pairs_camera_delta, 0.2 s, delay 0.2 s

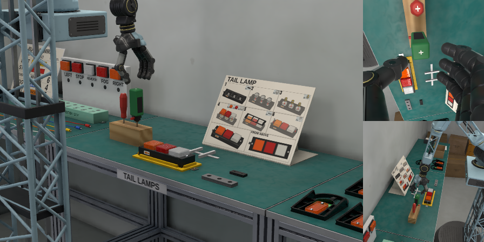R -182 -178 2382, 14 95 29, 78 -29 56, 56, tips 0 -40 176, 30 39 178, 0 39 178, -30 38 178. Camera 669, 0 -97 -24

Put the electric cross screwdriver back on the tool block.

done
